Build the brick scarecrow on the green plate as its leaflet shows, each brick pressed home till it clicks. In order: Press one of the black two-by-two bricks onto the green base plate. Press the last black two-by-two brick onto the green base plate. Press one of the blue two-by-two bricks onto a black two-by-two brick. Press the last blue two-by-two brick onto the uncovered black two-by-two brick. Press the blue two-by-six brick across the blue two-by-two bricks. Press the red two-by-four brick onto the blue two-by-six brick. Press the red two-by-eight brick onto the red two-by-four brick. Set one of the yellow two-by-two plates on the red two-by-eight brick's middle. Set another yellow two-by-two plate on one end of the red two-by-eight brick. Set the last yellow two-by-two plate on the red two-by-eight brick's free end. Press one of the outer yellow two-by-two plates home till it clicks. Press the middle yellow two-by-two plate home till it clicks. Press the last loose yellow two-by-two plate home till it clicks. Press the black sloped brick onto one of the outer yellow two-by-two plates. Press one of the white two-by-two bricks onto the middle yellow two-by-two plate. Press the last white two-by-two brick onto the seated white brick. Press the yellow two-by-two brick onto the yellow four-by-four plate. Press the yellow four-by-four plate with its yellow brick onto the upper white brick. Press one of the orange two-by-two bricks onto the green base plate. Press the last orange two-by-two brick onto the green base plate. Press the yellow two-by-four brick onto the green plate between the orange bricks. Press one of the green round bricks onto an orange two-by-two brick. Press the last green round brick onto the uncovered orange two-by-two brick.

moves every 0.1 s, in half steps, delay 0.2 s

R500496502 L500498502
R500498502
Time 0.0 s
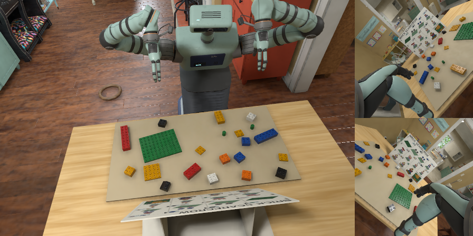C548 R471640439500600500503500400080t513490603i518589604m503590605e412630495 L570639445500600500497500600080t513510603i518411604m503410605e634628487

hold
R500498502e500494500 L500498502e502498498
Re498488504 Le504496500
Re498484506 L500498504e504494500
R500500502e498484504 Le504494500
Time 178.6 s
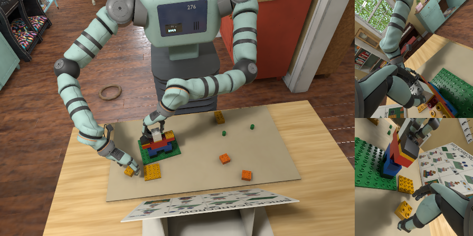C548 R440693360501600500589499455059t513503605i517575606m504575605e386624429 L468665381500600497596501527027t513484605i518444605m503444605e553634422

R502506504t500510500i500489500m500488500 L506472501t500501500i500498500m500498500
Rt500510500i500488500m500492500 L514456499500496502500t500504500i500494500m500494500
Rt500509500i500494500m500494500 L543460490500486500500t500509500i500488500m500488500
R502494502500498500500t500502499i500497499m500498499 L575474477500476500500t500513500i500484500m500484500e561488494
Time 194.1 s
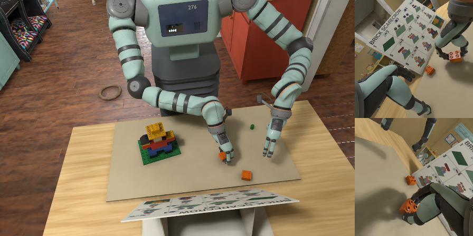C548 R532692371500600500539500408027t513518605i517557605m503557605e452641418 L569675368500600500534500594069t513502605i518420605m503420605e612633455

R415496564e417530530
R417498566502502500500i499480493m500489496e418524534
R419498566502504502500t503527491i498482494m499490496e422520540
R419498566t503524493i498484495m499491497e423516545
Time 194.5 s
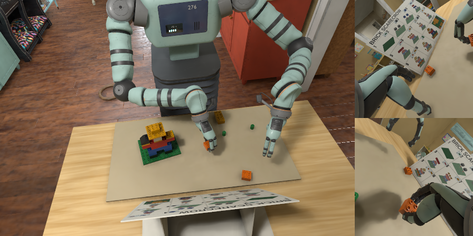C548 R516689383501600499537499407026t512518604i519556605m504557606e434649424 L568675368500600500534500594069t513502605i518420605m503420605e612633455

R419500566502504500500t503522493i499486495m500492497e423512547
R417500564t502520495i499487496m501493498
R415498562500502502500t502518495
R410498553500504502500i499488497m500494498
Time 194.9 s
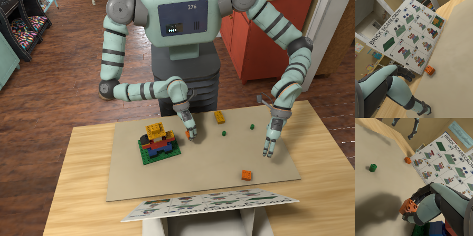C548 R498689398501600500535499406026t513518605i518556605m503557605e416652434 L569675368500600500534500594069t513502605i518420605m503420605e612633455

R403498541e409466543
R400498518502502502500t502520495i499487496m500493498e407446529
R400498494502504502500t502522494i499485495m500492497e411432521
R405498468t502523494i499484495e425426510
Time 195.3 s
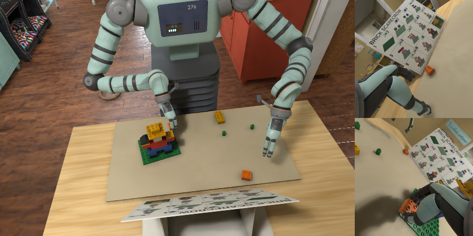C548 R478689409501600499533499406026t513518604i518556606m503557606e397649445 L569675369500600500534500594069t513502605i518420605m503420605e612633455

R412498451500502500500t502523493e440426502
R421500446500502500500e454432497
R431502449
R457514468
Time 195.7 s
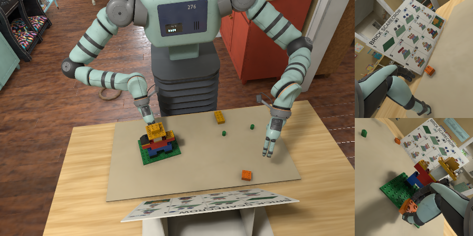C548 R458689403500600500531500405026t513518604i517556606m503557605e380633448 L568675368500600500534500594069t513502605i518420605m503420605e612633454

R483524488
R494516499
hold
hold
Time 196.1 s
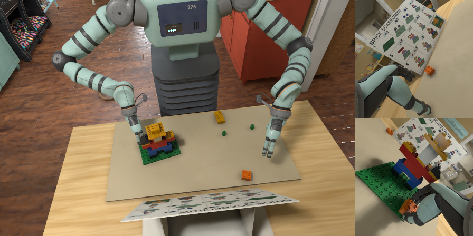C548 R447692395500600500531500405026t513518604i517556606m503557605e376627448 L568675368500600500534500594069t513502605i518420605m503420605e612633455

R502498502t502522494i500485495
hold
hold
hold
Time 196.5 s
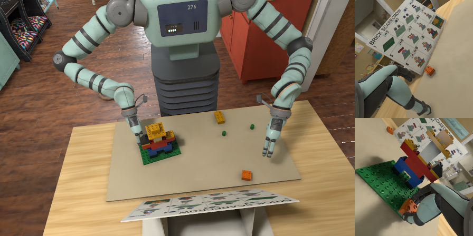C548 R447693395500600500530500405026t513518604i517556606m503557605e376627449 L568675368500600500534500594069t513502605i518420605m503420605e612633455

Rt501521494i499486495
hold
hold
R502498500
Rt502523493i500485495
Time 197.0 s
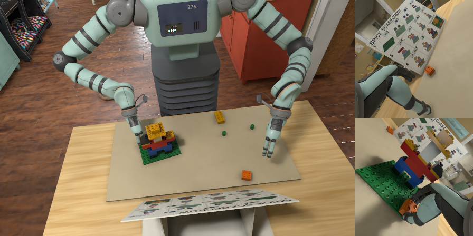C548 R447693395500600500530500405026t513518604i518556605m503557605e376627448 L568675368500600500534500594069t513502605i518420605m503420605e612633455

hold
R500496502
hold
R500502502500502500500
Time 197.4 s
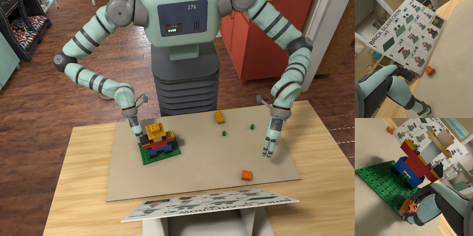C548 R448693395500600500530500405026t513518604i518556605m503557605e376628448 L568675368500600500534500594069t513502605i518420605m503420605e612633454

R500508502500504500500
R500504500
R500498498
R500498500
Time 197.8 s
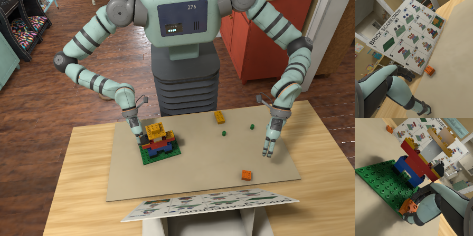C548 R448694395500600500529500404026t513518604i519556605m503557605e376629449 L568675368500600500534500594069t513502605i518420605m503420605e612633455

R502498504
hold
R498498504
hold
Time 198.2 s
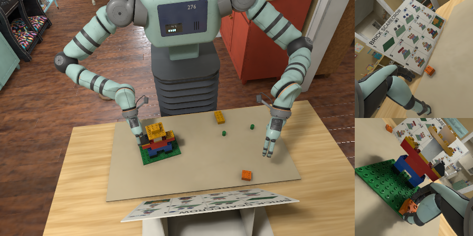C548 R448694395500600500529500404026t512518604i519556605m503557605e377629449 L568675368500600500534500594069t513502605i518420605m503420605e612633454

R498498500
R500500500
R500502502
R500506502
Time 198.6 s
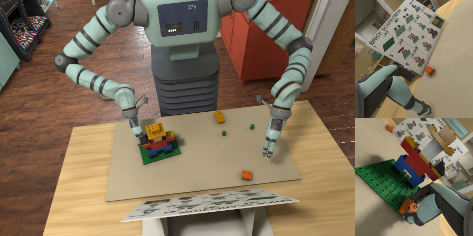C548 R447694395500600500529500404026t513518604i519556605m503557605e376629449 L568675368500600500534500594069t513502605i518420605m503420605e612633455

R500512502
R500514502
R500512502t502525493i498484495
R500512502t503526492
